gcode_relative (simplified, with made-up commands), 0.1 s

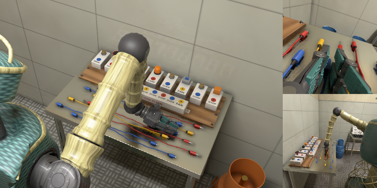R 681 -362 879, 10 -94 -32, -100 -10 -1, 12. Base. Camera -319 -665 2198, 62 30 -72, 47 -88 4

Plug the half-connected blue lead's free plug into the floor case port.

G91 G1 X0.2 Y1.8 Z3.8 A0.0 B0.0 C0.0 S0.0
